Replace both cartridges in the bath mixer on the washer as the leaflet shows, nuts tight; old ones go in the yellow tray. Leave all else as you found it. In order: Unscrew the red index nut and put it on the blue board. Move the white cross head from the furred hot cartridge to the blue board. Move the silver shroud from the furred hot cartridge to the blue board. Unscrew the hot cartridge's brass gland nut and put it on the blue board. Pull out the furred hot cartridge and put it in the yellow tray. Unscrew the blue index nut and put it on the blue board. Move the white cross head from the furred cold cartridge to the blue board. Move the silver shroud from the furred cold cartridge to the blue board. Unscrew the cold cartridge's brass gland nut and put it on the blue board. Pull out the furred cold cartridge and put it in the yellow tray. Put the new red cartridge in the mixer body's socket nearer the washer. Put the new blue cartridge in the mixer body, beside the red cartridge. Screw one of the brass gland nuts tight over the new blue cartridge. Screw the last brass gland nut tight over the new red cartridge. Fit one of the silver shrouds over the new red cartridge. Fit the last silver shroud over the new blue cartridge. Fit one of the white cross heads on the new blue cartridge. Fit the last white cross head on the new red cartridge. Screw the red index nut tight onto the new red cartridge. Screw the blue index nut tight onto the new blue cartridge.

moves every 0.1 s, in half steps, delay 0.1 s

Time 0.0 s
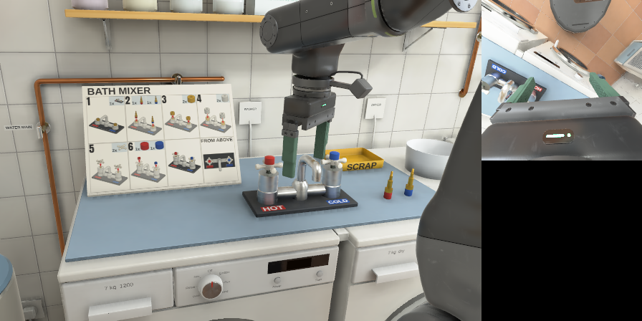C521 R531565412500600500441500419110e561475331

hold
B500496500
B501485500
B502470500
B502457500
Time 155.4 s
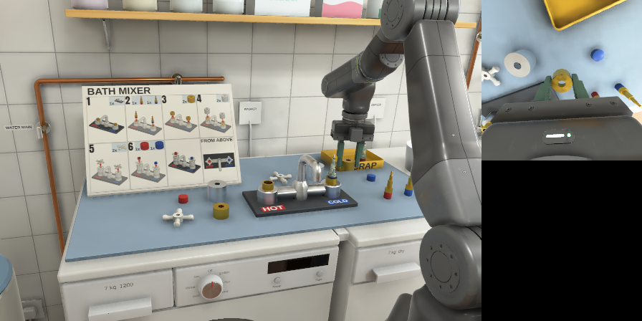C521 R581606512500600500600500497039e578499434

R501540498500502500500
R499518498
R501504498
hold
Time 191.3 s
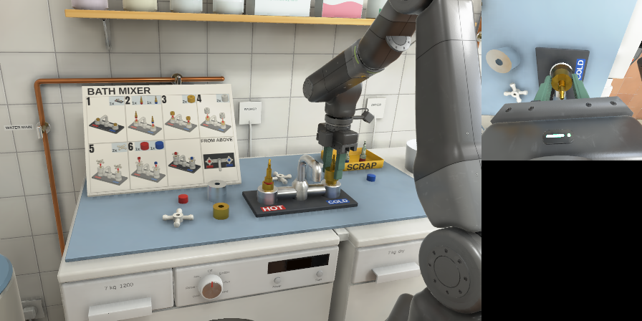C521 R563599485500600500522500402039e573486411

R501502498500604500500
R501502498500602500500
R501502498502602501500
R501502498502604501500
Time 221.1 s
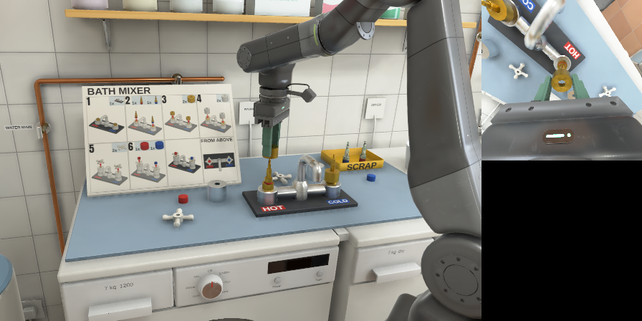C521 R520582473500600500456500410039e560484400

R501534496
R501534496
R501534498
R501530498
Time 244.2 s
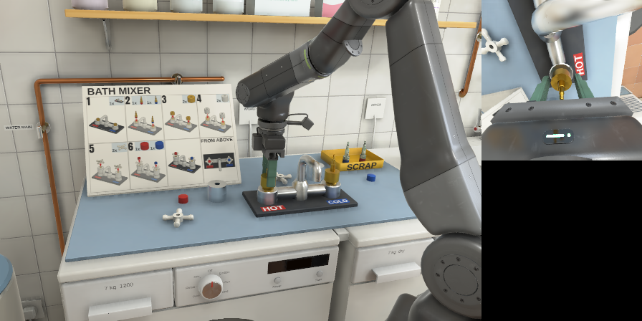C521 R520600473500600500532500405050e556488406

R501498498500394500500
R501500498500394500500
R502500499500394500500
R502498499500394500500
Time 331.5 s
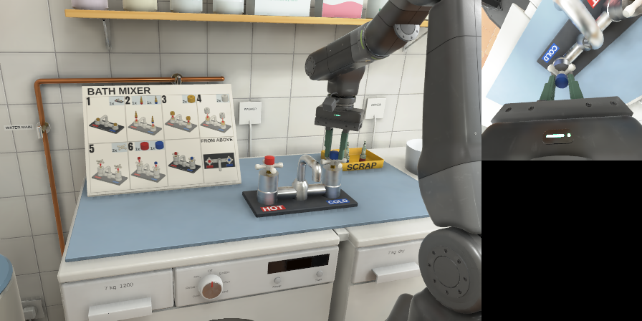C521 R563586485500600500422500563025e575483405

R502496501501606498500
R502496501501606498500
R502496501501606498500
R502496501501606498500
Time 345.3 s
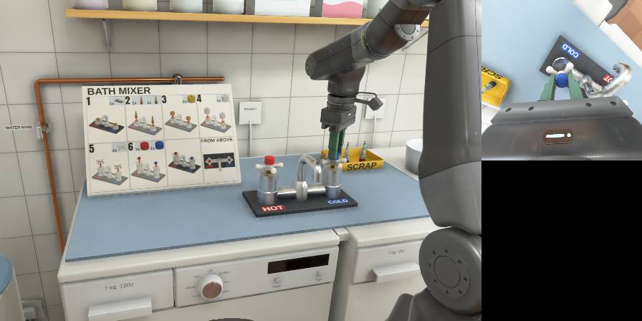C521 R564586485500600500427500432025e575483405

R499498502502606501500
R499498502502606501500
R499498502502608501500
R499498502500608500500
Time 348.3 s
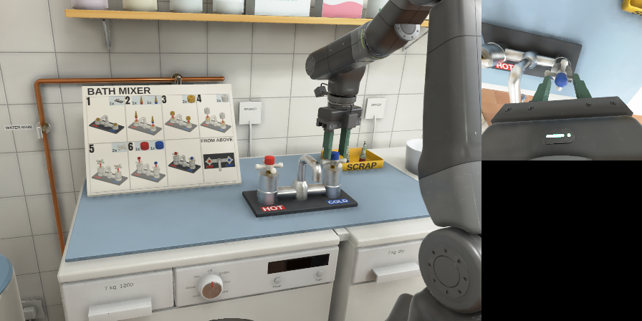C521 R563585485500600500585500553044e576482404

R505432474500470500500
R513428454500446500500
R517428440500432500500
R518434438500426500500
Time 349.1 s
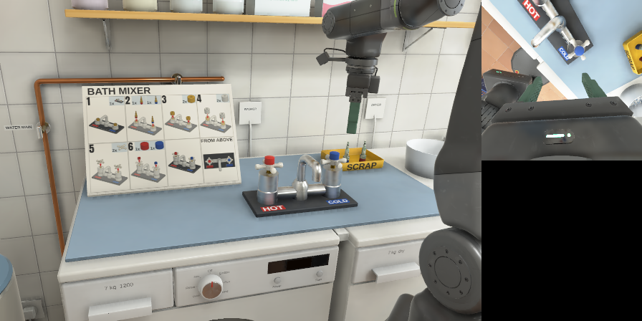C521 R568561468500600501523499597080e584476381

R501500498500498500500
hold
hold
hold
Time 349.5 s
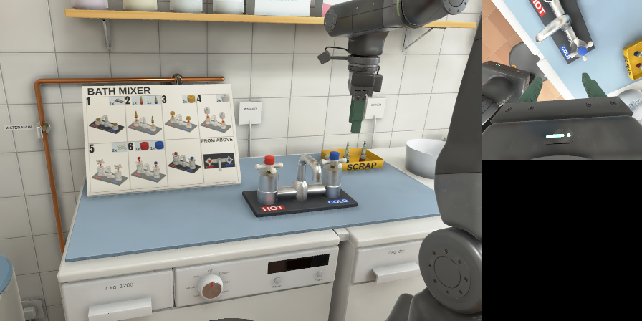C521 R568561468500600500521500598080e584476381

hold
hold
hold
hold
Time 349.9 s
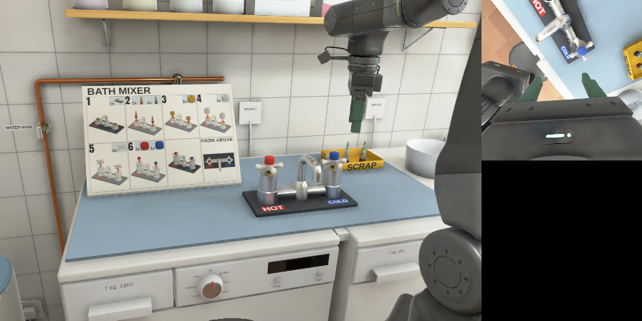C521 R568561468500600500521500598080e584476381

hold
hold
hold
hold
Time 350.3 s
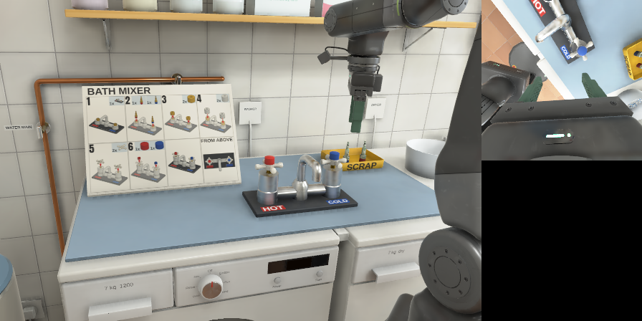C521 R568561468500600500521500598080e584476381

done
